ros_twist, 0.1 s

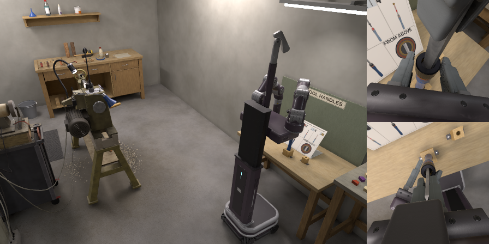R 442 66 368, 12 -2 -99, -19 -98 0, 10. L 441 66 273, 54 -62 -56, -76 -65 -1, 47. Base. Camera -1439 -1228 1524, 42 76 -49, 88 -48 0

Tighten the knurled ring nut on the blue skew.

right_twist: {linear: {x: -0.005, y: -0.003, z: 0.000}, angular: {x: 0.01, y: 0.01, z: -2.08}}
right_gripper: {position: 0.000}
left_twist: {linear: {x: 0.000, y: 0.000, z: 0.000}, angular: {x: 0.00, y: 0.00, z: 0.00}}
left_gripper: {position: 0.047}
cmd_vel: {linear: {x: 0.000, y: 0.000}, angular: {z: 0.00}}
